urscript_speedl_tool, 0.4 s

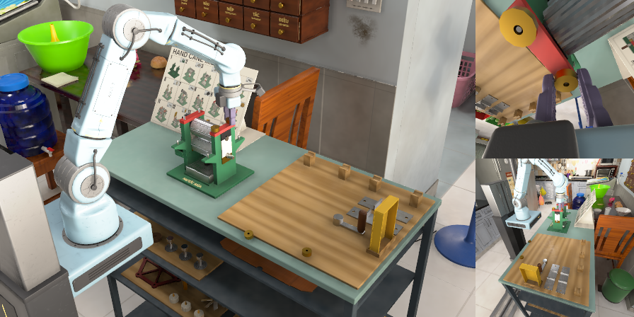R -40 742 1453, 0 100 0, -44 0 90, 25. Base. Camera 955, -1 52 86, 100 3 0

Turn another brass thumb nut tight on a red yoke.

speedl(in_tool([-0.002, 0.000, 0.000, 0.00, -0.01, 0.02]), a=5)
rq_move(131)
set_base([0.000, 0.000, 0.000])
